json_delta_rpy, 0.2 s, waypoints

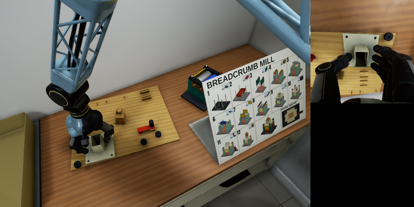R 665 401 58, 2 6 -100, 23 97 6, 58, tips 0 -42 176, 30 39 178, 0 39 178, -30 39 178. Base. Camera 220 311 653, 62 -25 -74, -45 -89 -8

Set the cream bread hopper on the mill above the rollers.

{"arm": {"position": {"x": 0.0, "y": -0.1, "z": 0.0}, "grip": 0.31, "thumb": {"thumb_x": 0.0, "thumb_y": 5.7, "thumb_z": 0.0}, "index": {"index_x": 0.0, "index_y": -5.0, "index_z": 0.0}, "middle": {"middle_x": 0.0, "middle_y": -5.0, "middle_z": 0.0}, "ring": {"ring_x": 0.0, "ring_y": -4.5, "ring_z": 0.0}}}
